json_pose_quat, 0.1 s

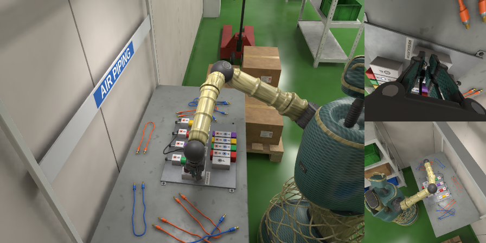R 713 -55 76, -10 -32 -94, 95 -32 1, 13. Base. Camera 880 756 1078, -11 -76 -64, -98 17 -4
{"arm": {"position": [0.713, -0.055, 0.076], "rotation": [0.103, 0.802, 0.572, -0.133], "gripper": 0.013}, "base": [0.000, 0.000, 0.000]}

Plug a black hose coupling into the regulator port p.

{"arm": {"position": [0.713, -0.055, 0.069], "gripper": 0.000}}
